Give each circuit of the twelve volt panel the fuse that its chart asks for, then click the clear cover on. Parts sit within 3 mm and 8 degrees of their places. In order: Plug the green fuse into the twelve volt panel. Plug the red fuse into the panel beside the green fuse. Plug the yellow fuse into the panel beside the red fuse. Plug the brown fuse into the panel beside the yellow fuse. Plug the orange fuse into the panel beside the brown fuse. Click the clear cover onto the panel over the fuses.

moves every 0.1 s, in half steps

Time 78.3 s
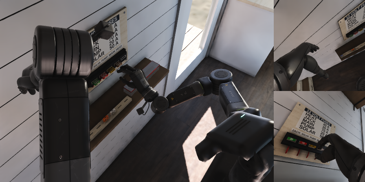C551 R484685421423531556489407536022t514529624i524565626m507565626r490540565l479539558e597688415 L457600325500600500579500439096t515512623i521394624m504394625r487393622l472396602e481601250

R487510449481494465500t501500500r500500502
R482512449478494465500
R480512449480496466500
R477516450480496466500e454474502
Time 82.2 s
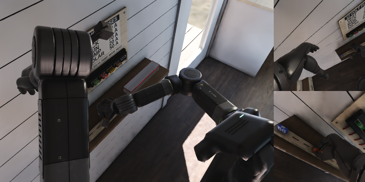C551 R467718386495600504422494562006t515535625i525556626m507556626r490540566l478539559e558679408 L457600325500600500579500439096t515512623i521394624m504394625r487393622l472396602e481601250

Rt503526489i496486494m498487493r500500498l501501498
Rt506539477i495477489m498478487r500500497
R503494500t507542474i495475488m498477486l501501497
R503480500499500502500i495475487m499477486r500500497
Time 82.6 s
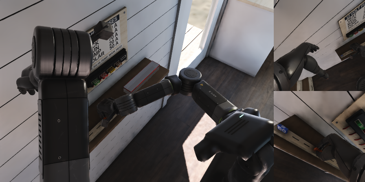C551 R467718386495600504422494562002t515538623i523556626m507556625r490540563l479540557e558679408 L457600325500600500579500439096t515512623i521394624m504394625r487393622l472396602e481601249

R503464500502500504500r500500497l500500498
R508454503510500514500l500500498
R513454506520500524500r500500497l500500498
R522456513524500532500e539490518
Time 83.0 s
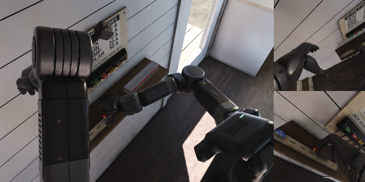C551 R468709387484598512423480561002t515538623i524555626m506556625r490540560l479540554e561677409 L457600325500600500579500439096t515512623i521394624m504394625r487393622l472396602e481601249

R528456520526500533500t506540475r500501497l500501498
R534454531526500533500
R540458538526500533500
R543460547526500533500r499501498l500501498
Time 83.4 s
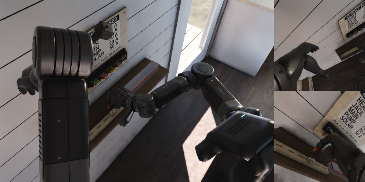C551 R473702393465590527429456556002t515538623i524555626m506556625r490541558l478541553e571676413 L457600325500600500579500439096t515512623i521394624m504394625r487393622l472396602e481601249

R547462552526500533500
R547464555526500533500e586508516
R549466559526500533500r500502499e591508513
R548468563526500533500e593510507
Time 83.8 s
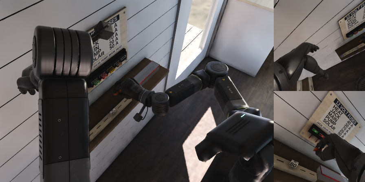C551 R482694405447574541442433546002t515538623i524555626m506556625r490542556l478542551e588678417 L457600325500600500579500439096t515512623i521394624m504394625r487393622l472396602e481601249

R547470565526500533500e594514502
R546472567526500533500e586512496
R545476565526500533500e576512492
R540476565526502536500e565512492
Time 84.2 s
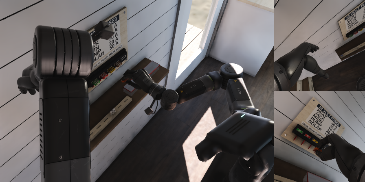C551 R491687420431549553462413531002t515538623i524555626m506556625r490543556l478542551e606680416 L457600326500600500579500439096t515512623i521394624m504394625r487393622l472396602e481601250

R536480564528502534500
R528484561528500534500
R522484559528500534500
R514488554528500534500
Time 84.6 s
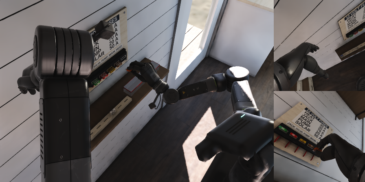C551 R496684433423522560483402514002t515538623i524555626m506556625r490543556l478542551e614683415 L457600325500600500579500439096t515512623i521394624m504394625r487393622l472396602e481601250

R506490548526500533500
R495496538524500532500
R490496528522500528500
R489498516517500521500
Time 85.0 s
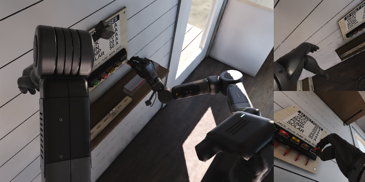C551 R495682441421497562503400498002t515538623i524555626m506556625r490543556l478542551e609689414 L457600326500600500579500439096t515512623i521394624m504394625r487393622l472396602e481601250

R490498510511500515500e470508501
Re482502502
R498496499
hold
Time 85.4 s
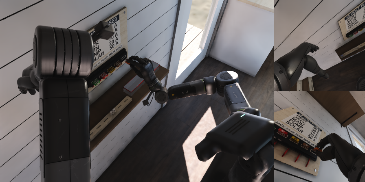C551 R494682442422491561508400495002t515538623i524555626m506556625r490543556l478542551e605690414 L457600326500600500579500439096t515512623i521394624m504394625r487393622l472396602e481601250

hold
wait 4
R501496496
R499496494502500501500
hold
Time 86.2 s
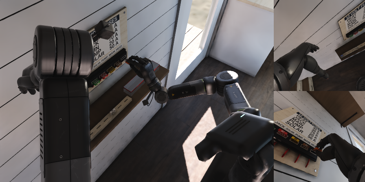C551 R494682441422490561508400495002t515538623i524555626m506556625r490543556l478542551e605690414 L457600326500600500579500439096t515512623i521394624m504394625r487393622l472396602e481601250

hold
hold
R497494500
R492492504
R490492508500502500500
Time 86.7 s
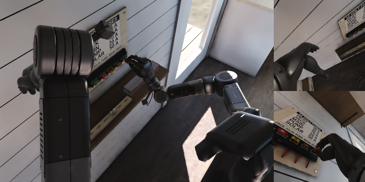C551 R493682442422490561508400495002t515538623i524555626m506556625r490543556l478542551e604690415 L457600326500600500579500439096t515512623i521394624m504394625r487393622l472396602e481601250

R490496508
R491498506
R489496505t505540476
R489496505
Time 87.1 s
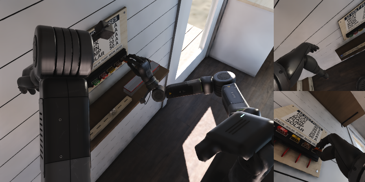C551 R491682444422491562508400495002t515538623i524555626m506556625r490543556l478542551e602691415 L457600326500600500579500439096t515512623i521394624m504394625r487393622l472396602e481601250

R488496506
R487498508
R486498510
R483498510
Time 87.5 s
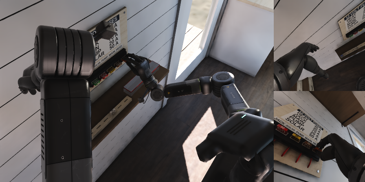C551 R490682445422490562508400495002t515538623i524555626m506556625r490543556l478542551e600691414 L458600325500600500579500439096t515512623i521394624m504394625r487393622l472396602e481601250

R482500512
R486500510
Rt507541474i494476488
hold
hold
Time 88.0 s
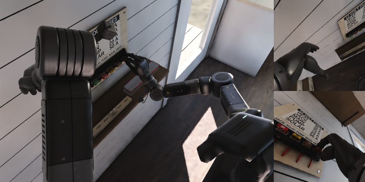C551 R489682446422490562508400495002t515539623i524555626m506556625r490543556l478542551e599691414 L458600325500600500579500439096t515512623i521394624m504394625r487393622l472396602e481601250

R496498502t503523490i497487495m499488494
R502498497t500499500i501500500m500499500
R503498495t500499500i500501500m500501500
R505498493t500499500i500501500m500501500
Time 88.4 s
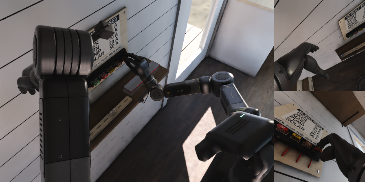C551 R489682445422490562508400495006t515536624i524557626m506558626r490543556l478542551e600691415 L457600326500600500579500439096t515512623i521394624m504394625r487393622l472396602e481601250

R514498488498500496500t500499499i500502499m500502499
R525498481494500491500t500500499i500500499m500500499
R533498481487500481500t500494500i500506499m500506499r500499502l500499501
R530500485480500473500t500489501i500512499m500512499r500498504l500498504
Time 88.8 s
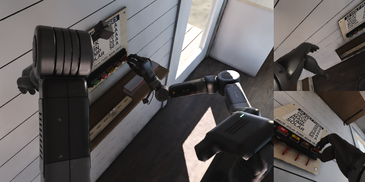C551 R493682443422498562502400499010t515535623i524559625m506560625r490543556l478542551e606689415 L457600326500600500579500439096t515512623i521394624m504394625r487393622l472396602e481601250

R530502489475500470500t500484501i499518499m500517499r500496505l500499503e559456500
R527504492476498468500t500482501i499518500m500517500r500498506l501499505e551460497
R526508498474500467500t500481501i499517501m500516501r500500504e552462495
R524510500474500467500t500484501i500513501m500514501r500501503l500500503e546466493
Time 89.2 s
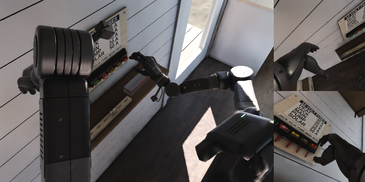C551 R499685442425529560478404519055t515512625i523583625m507582625r490540563l479540557e617682414 L457600326500600500579500439096t515512623i521394624m504394625r487393622l472396602e481601250

R524512504474500467500t500490500m500509500r500500502l500500502
R523514506474500467500r500500502l500500502
R520516509472500466500r500500502
R519516511472500466500
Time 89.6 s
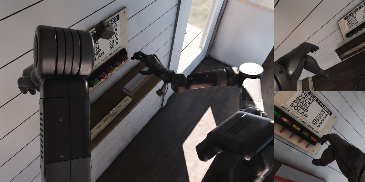C551 R504690444435555552457417535068t515505624i524588626m507589625r490540565l478540559e624676413 L458600326500600500579500439096t515512623i521394624m504394625r487393622l472396602e481601249

R517518514474500467500
R514520515474500467500l501499501
R513520516475500466500
R513522516474500464500
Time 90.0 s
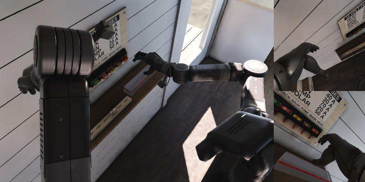C551 R507695447450576541440435548068t515505624i524588626m507589625r490540566l479539560e626671412 L458600326500600500579500439096t515512623i521394624m504394625r487393622l472396602e481601249

R511522515472498466500
R508522513472500466500
R505520513474500467500
R504520512472500466500e466476510
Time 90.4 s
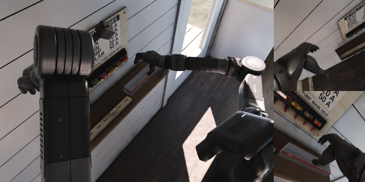C551 R510700450469592525428460557068t515505624i524588626m507589625r490540566l479539560e622668414 L457600326500600500579500439096t515512623i521394624m504394625r487393622l472396602e481601249

R504520512474500467500
R503516510474500467500
R501518506476500468500
R499512504480500473500
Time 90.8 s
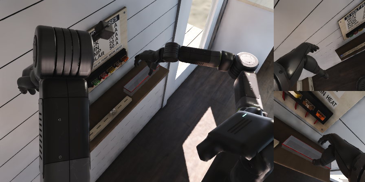C551 R511704451487599510423484561068t515505624i524588626m507589625r490540566l479539560e613664416 L457600326500600500579500439096t515512623i521394624m504394625r487393622l472396602e481601249

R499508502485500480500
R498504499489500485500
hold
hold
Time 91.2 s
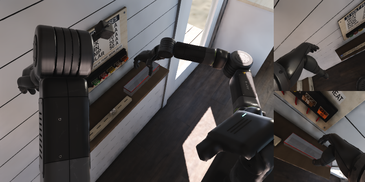C551 R511706452498600501422498562068t515505624i524588626m507589625r490540566l479539560e607663417 L457600326500600500579500439096t515512623i521394624m504394625r487393622l472396602e481601249

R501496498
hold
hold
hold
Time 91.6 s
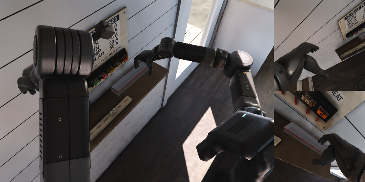C551 R511706452498600502422497562068t515505624i524588626m507589625r490540566l479539560e608663417 L457600326500600500579500439096t515512623i521394624m504394625r487393622l472396602e481601249

hold
R493512500
R487528501t500503500i500498500m500497500
R484546501t500505500i500496500m500495500
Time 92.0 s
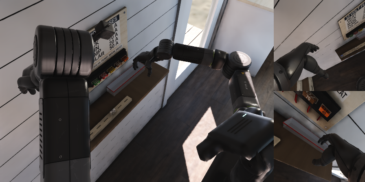C551 R509709452498600502422497562066t515506624i524587626m507587625r490540566l479539560e606664417 L457600326500600500579500439096t515512623i521394624m504394625r487393622l472396602e481601249

R490554500e492508501
R496548499t500505500i500496500m500495500e497506500
R502536497t500504500i500496500m500495501e496510502
R503538495t500504500i500495500m500496501
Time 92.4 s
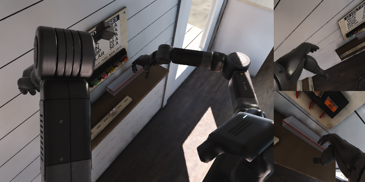C551 R508714453495600504422493562056t515512624i523583625m506582625r490540566l479539560e606665417 L458600325500600500579500439096t515512623i521394624m504394625r487393622l472396602e481601249

Rt500504500
Rt500504500m500496501
Rt500504500i501495500m500496501
Rt500504500m500496501
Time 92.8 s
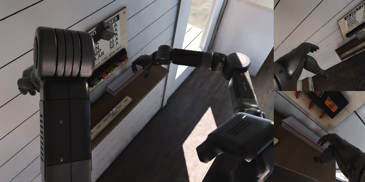C551 R507714453494600505422492562049t515516624i523581625m506580624r490540566l479539560e606666417 L458600325500600500579500439096t515512623i521394624m504394625r487393622l472396602e481601250

Rt500504500i501495500
Rt500504500
Rt500504500m500496501
Rt500504500
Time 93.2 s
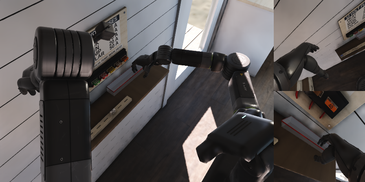C551 R507714453494600505422492562045t515520624i523580625m506580624r490540566l479539560e606666417 L458600325500600500579500439096t515512623i521394624m504394625r487393622l472396602e481601250

hold
Rt500503500i500500501m500501501
Rt500503500
Rt500504500
Ri501500500m500501501
